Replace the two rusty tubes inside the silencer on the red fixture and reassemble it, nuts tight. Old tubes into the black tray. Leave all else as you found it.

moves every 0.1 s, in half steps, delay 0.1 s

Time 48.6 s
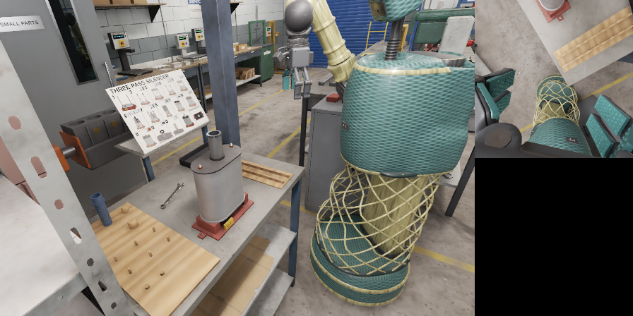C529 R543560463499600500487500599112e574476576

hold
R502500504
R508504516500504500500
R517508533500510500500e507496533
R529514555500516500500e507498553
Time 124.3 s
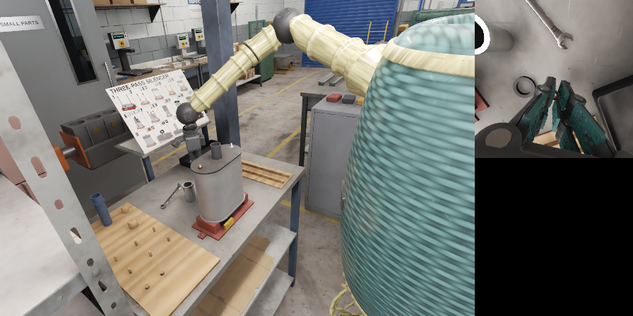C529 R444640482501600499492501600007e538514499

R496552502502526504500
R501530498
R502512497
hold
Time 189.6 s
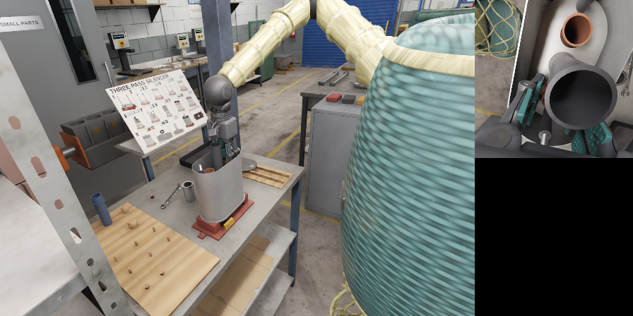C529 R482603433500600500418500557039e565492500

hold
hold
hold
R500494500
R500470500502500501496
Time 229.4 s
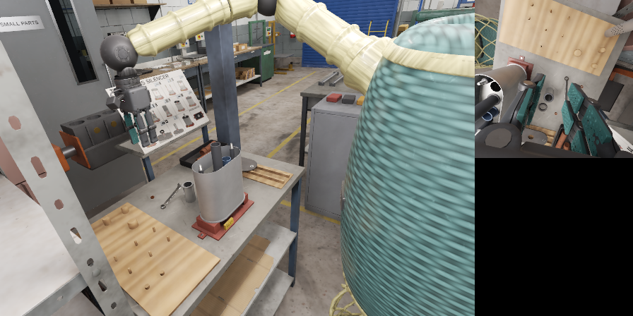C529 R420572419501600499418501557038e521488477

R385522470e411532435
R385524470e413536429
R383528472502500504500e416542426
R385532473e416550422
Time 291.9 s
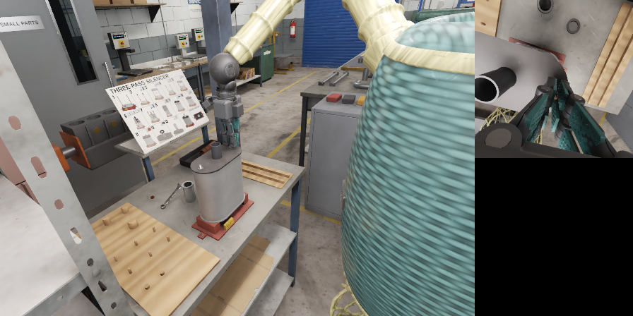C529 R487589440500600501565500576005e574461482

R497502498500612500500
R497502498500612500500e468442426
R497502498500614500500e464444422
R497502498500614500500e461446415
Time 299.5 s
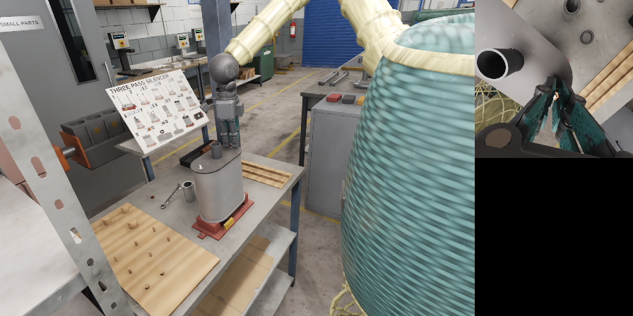C529 R487590440500600500531500595007e576468487

R498498496500610500500e479444449
R498498496501610498500e477442440
R498498496501612498500e475442433
R498498496500614500500e470438427
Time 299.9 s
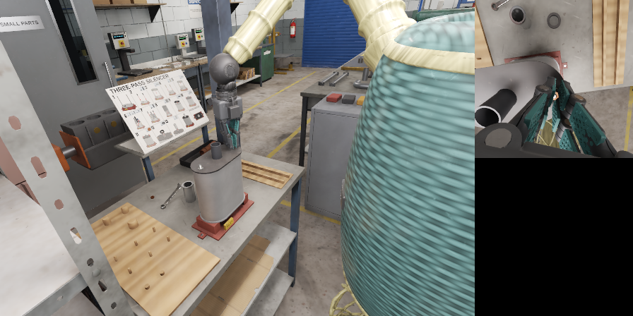C529 R487590440500600500595500531007e571453473

R498498496500616500500e464436418
R498500496501616498500e460440410
R497498498501594498500e468456423
R497498498502548501500
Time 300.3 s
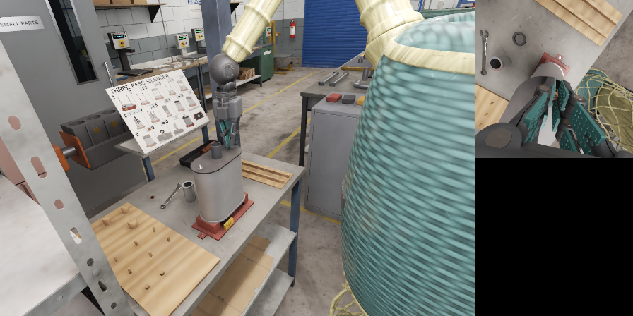C529 R487590440500600500589500455007e565443459

hold
R498498499500500500500
hold
hold
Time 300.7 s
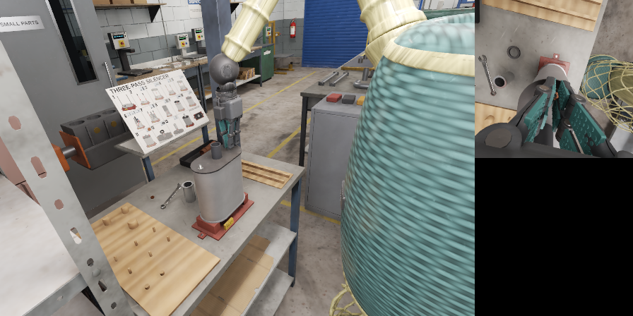C529 R487590440500600500577500437007e562440453

R498500499500500500500
hold
hold
hold
R498498499500492500516
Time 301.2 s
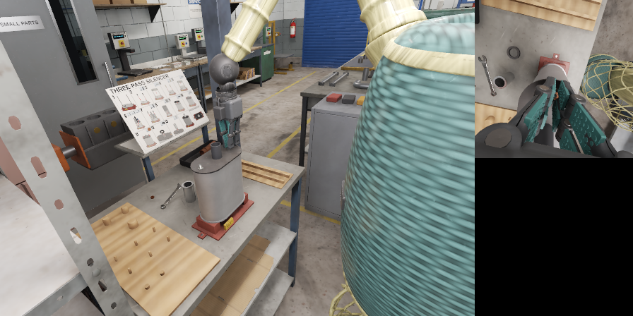C529 R487590440500600500577500436007e562440453

R497498498500478500500
R498498496500440500500e519528547
R501500498500402500500e532550580
R502502501500386500500e535562589
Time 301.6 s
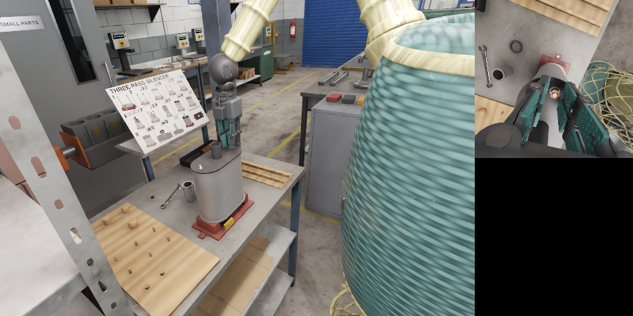C529 R486589439500600500594500465024e567446463

R502502501500384500500
R498500499500386500500e529564575
R498498496500388500500
R500500497500390500500e521560558
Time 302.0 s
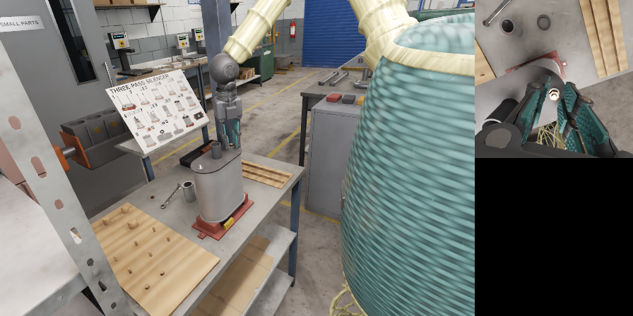C529 R486590440500600500592500540024e572456476

R501500498500390500500
R500500500500392500500e515554546
R500500497500394500500
R500500497500394500500e511548536
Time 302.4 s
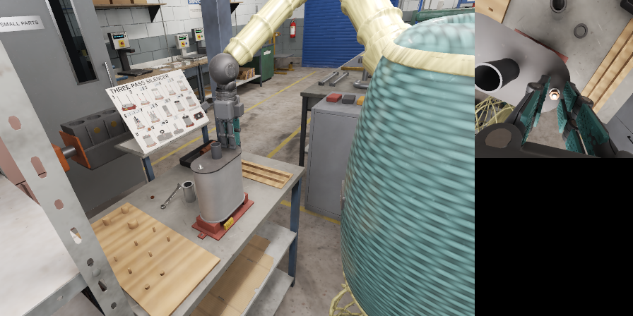C529 R486589440500600500521500598024e577471490

R500500497500394500500
R501500498500396500500e508544529
R500500500500398500500
R500500500498398499500e508538523
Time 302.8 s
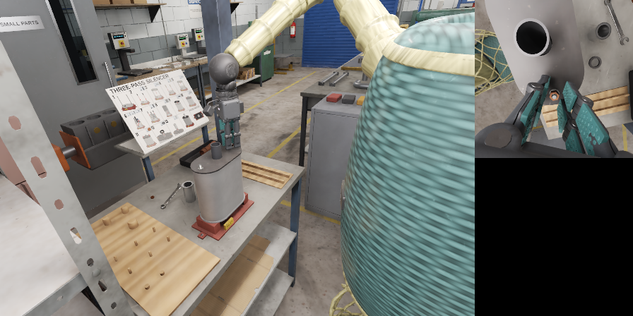C529 R487590439500600501452499588024e578478495

R501500498500400500500
R501500498500400500500e507532518
R500500497500398500500
R500500500500398500500e505530516
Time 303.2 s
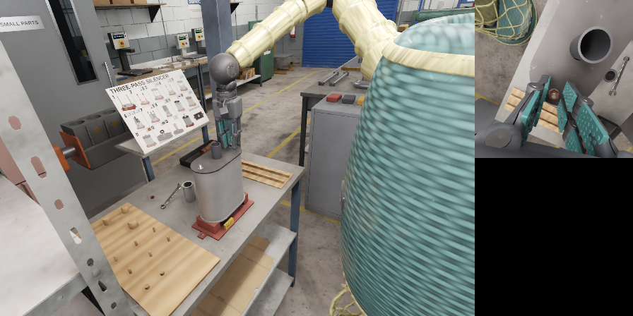C529 R487590439500600500404500529024e580486499

R500500500500400500500
R500500500500400500500
R498500499500400500500e502528514
R500500497500398500500
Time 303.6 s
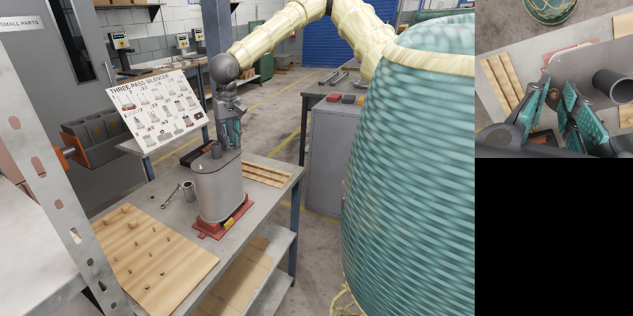C529 R487590440500600501416500445024e580493503

R500500500498398499500
R500500500498400499500
R500498500499400502500e504522508
R500498497499398502500
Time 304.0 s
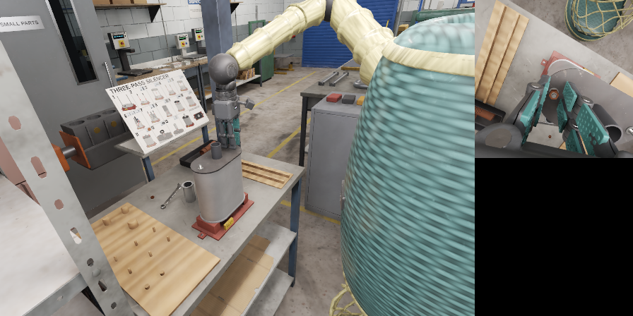C529 R487590440500600500479500402024e581497505

R501500498500398500500e501522508
R498500499500416500500
R498500499500456500500
hold
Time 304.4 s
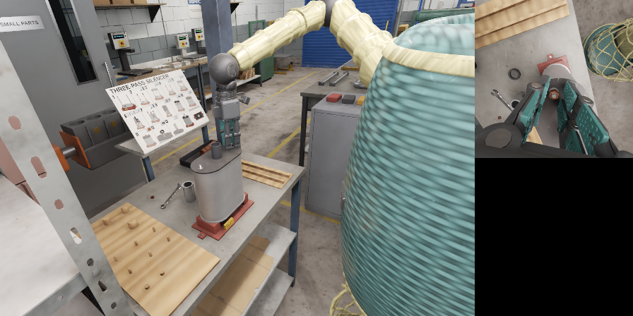C529 R486590440500600500541500409024e581500506

R501500498500498500500
hold
hold
R498498499500506500476
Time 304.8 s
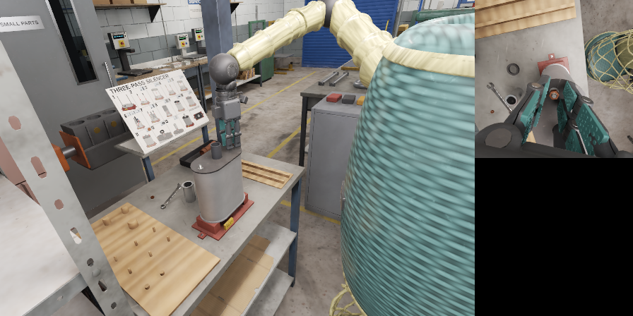C529 R486590440500600500546500411024e581500506

R500498497500518500500
R501500498500552500500
R498500499500584500500e498490496
R498500499500598500500
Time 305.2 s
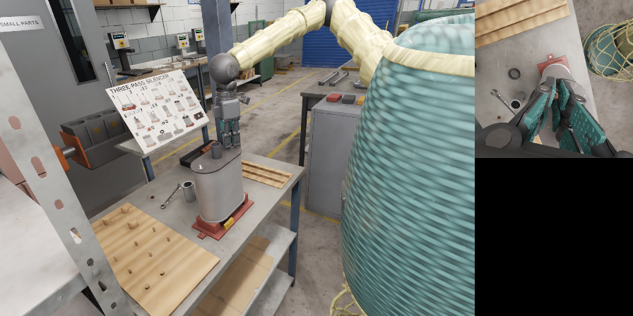C529 R487590440500600500519500402006e581499505

R498500499500602500500
R500500497500602500500e499482492
R500498497503602500500
R500498497501600498500e496482492
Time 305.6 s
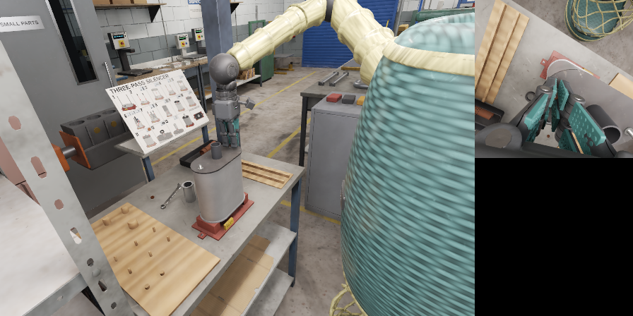C529 R487590440500600500453500412006e581496504

R500498497500600500500
R500498497500602500500
R500498497501602498500e494474488
R500498497501600498500
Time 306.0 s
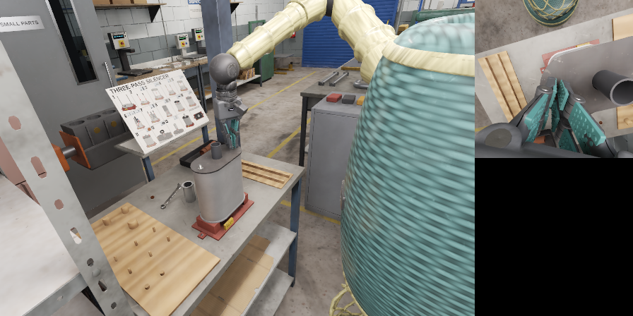C529 R487590440500600500402500479005e580489501

R500498497500600500500e496472485
R500498497500602500500e495472484
R500498497501602498500e492472484
R500498497500600500500
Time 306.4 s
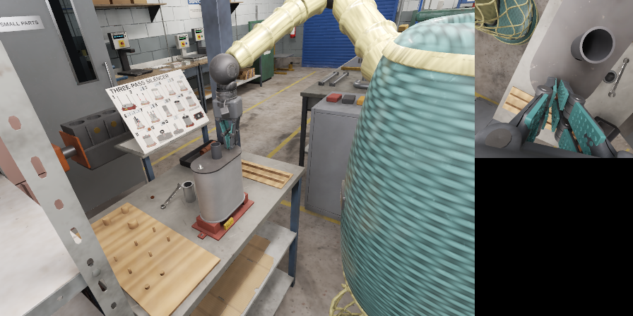C529 R487590440500600500416500554005e579483498

R500498497500600500500e492464477
R500498497501604498500e491462476
R500498497500606500500
R500498497500606500500e490458470
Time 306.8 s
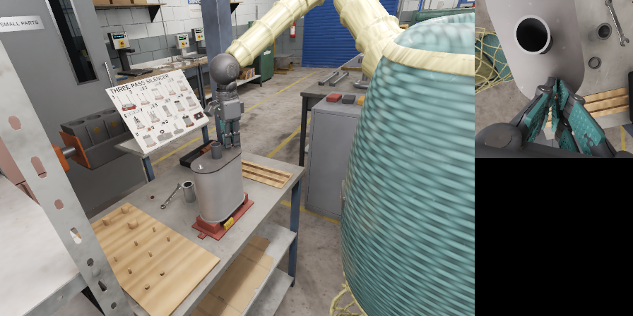C529 R487590440500600500479500598005e578475492

R500498497501604498500
R500498497500604500500e486454462
R500498497500606500500e486454462
R500498497500608500500
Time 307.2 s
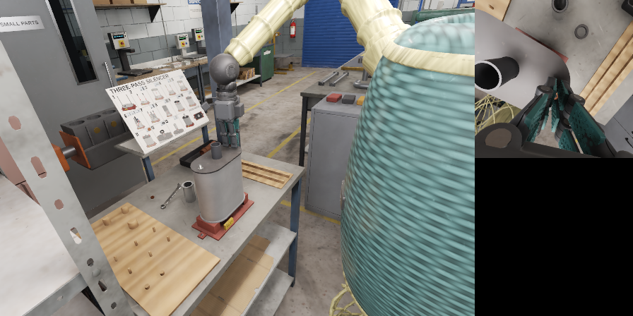C529 R487590440500600500547500588005e576467486

R500498497500608500500e480446447
R500498497500610500500
R500498497500614500500e473442432
R500498497500616500500
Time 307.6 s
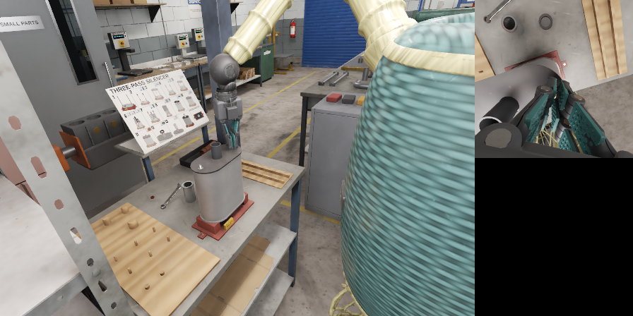C529 R487590440500600500599500513005e570452471

R500500497500616500500e466442416
R500498497501600498500
R500498497501556498500e480474457
hold
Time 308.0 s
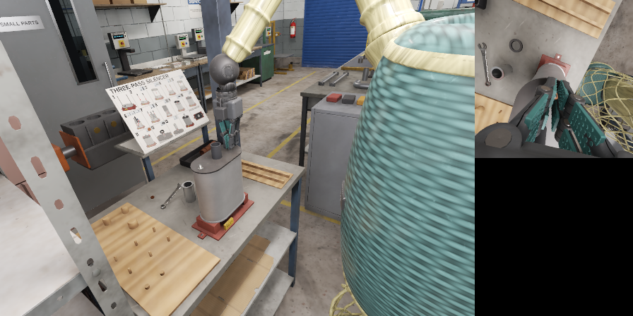C529 R487590440500600500580500440005e564442456

R500498497500502500500
hold
hold
R500498497500492500518
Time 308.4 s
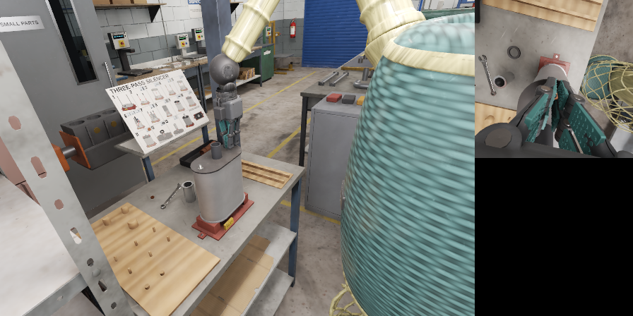C529 R487590440500600500578500437005e563442456

R500498497500480500500
R500498497498442499500e519530547
R498500499498402499500e532554580
R500502503500386500500e535564587
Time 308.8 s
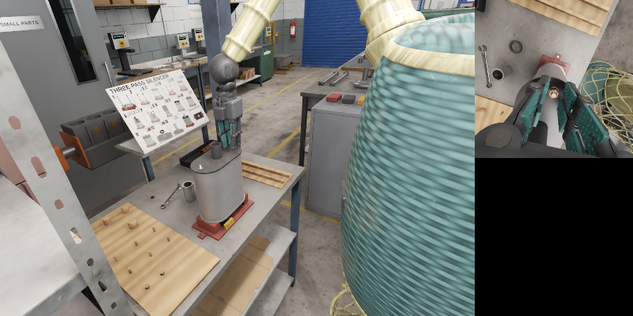C529 R487589439500600500594500465024e568448466

R500502503500386500500
R500500497500388500500e527562571
R499498494500388500500
R501500498500390500500e519558554
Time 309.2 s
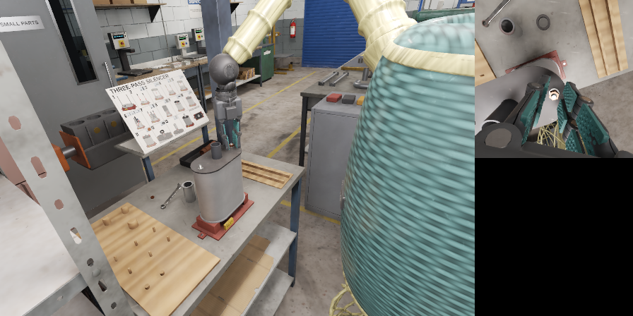C529 R487590440500600500592500540024e572458478

R500502500500394500500
R500502500500396500500e513552542
R500498497500394500500
R501498498500394500500e512546534
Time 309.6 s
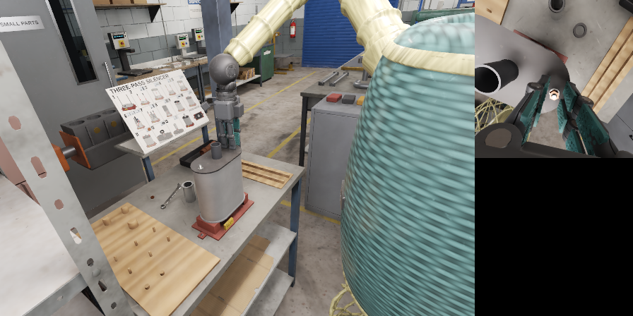C529 R487590440500600500523500597024e577472491

R501500498500394500500
R501502498500396500500e508542526
R498500499500398500500
R498500499500398500500e506536522
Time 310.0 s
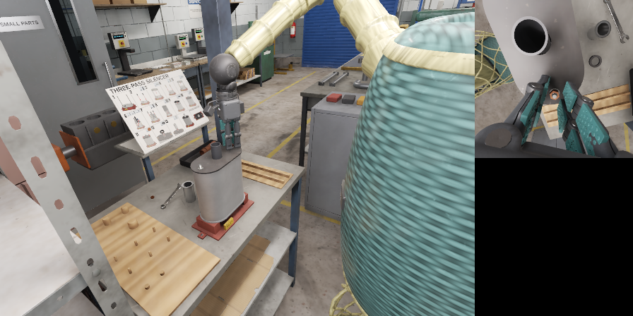C529 R487590439500600500446499584024e579481496

R500498497500398500500
R501500498500400500500e504532518
R500500500500400500500
R500500500500398500500e505530514
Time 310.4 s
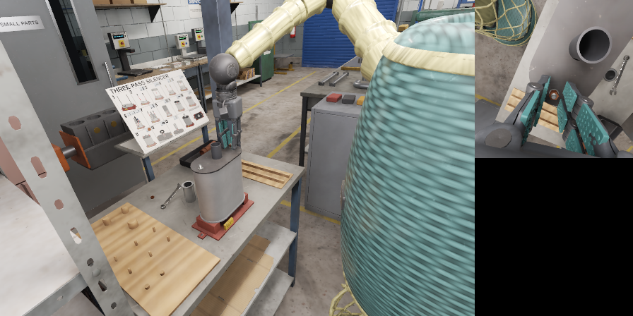C529 R487590439500600500402500522024e580488500

R500500500500398500500
R500500500500400500500e503526512
R500500497500400500500
R500500497500400500500e502522511
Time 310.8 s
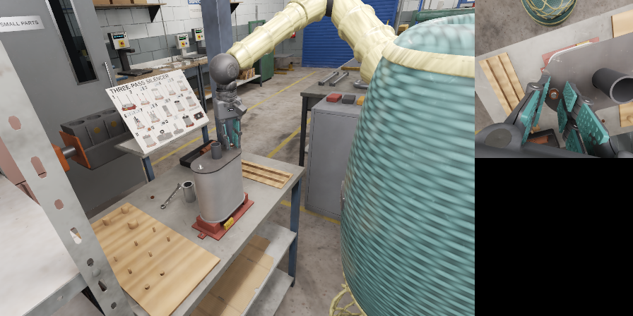C529 R487590440500600501415500447024e580493503

R500500500500398500500
R500500500498398499500
R500500500498400499500e501520508
R498500499500400500500
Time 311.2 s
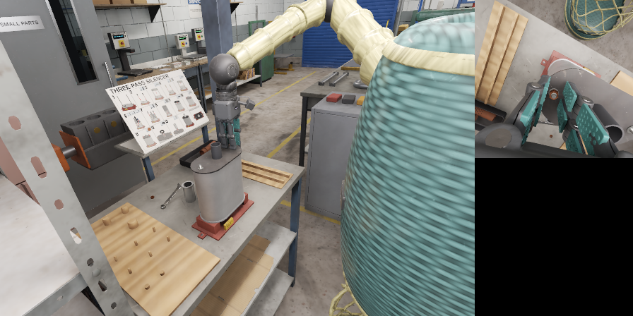C529 R487590440500600500477500403024e581498505

R498500499500398500500e501520508
R500498497499412502500
R501500498500452500500
R500498500500484500500
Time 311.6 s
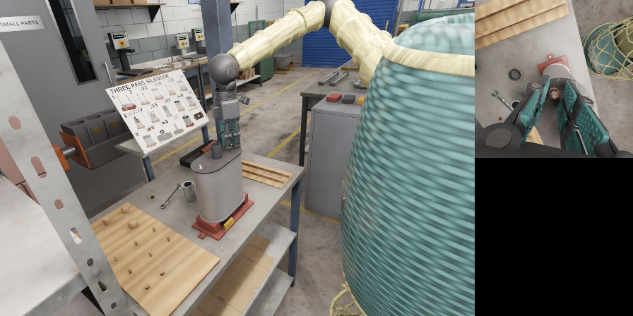C529 R486590440500600500540500408024e581501506

hold
hold
R500500497500508500476
R500500497500520500500
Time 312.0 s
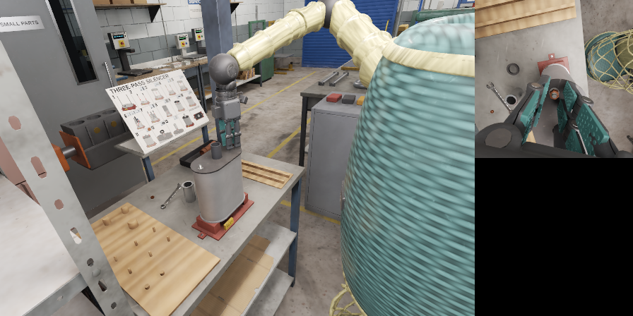C529 R486590440500600500546500411024e581501506

R501500498500550500500
R498498499500584500500e501488496
R498498499501600498500
R498498499500602500500e498484493
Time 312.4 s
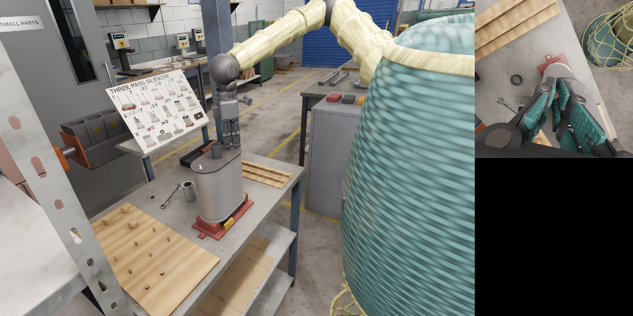C529 R487590440500600500500500400008e581498505

R500498497502600501500
R501498498502600501500e499484492
R501498498500602500500
R500498497501602498500e497478490
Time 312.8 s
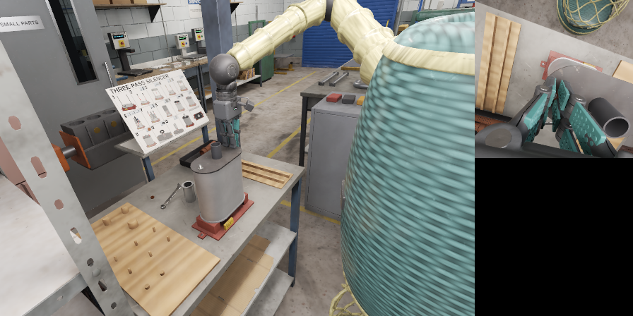C529 R487590440500600500437500422007e581495504

R500498497501600498500
R500498497500600500500e497476488
R500498497500602500500
R500498497501602498500e494474488
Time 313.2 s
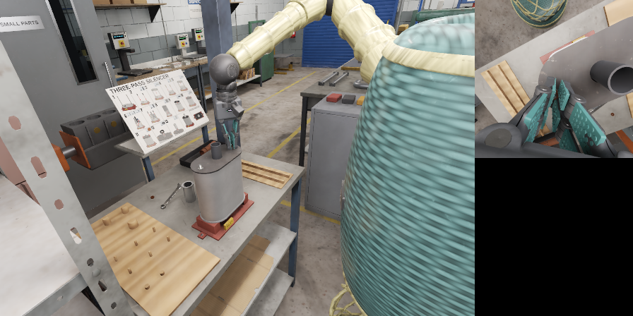C529 R487590440500600500400500498007e580488500

R500498497501600498500
R500498497500600500500e495472484
R500498497500602500500
R500498497500602500500e494468481
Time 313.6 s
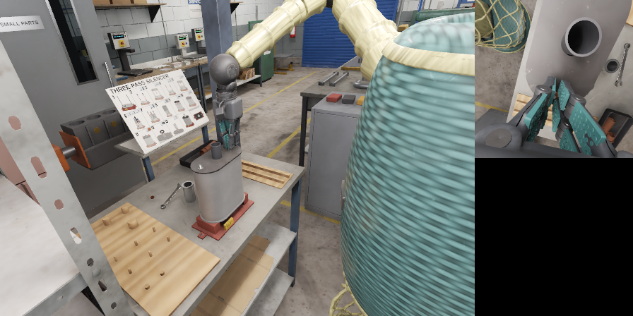C529 R487590440500600500421500561007e579484498

R500498497500602500500
R500498497500604500500e491464476
R500498497500606500500
R500498497500606500500e491458468
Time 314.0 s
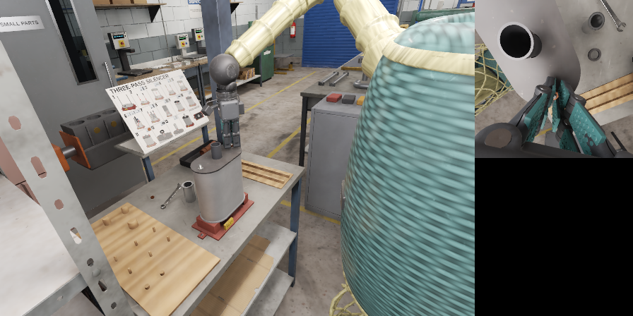C529 R487590440500600500488500599007e578476493

R500498497500606500500e488458466
R500498497500606500500e486454462
R500498497501606498500
R500498497501608498500e480446450
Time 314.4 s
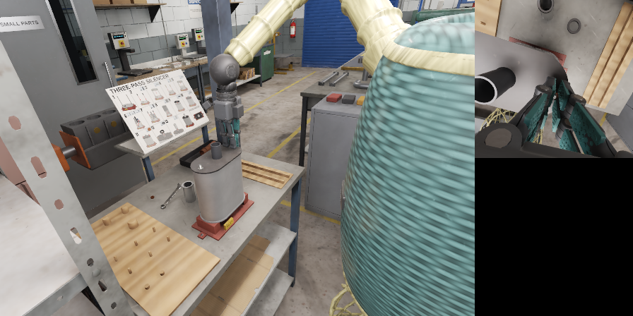C529 R487590440499600500572500570007e574463483

R500498497501610498500
R500498497500614500500e474440435
R500498497500616500500
R500498497500616500500e468440420
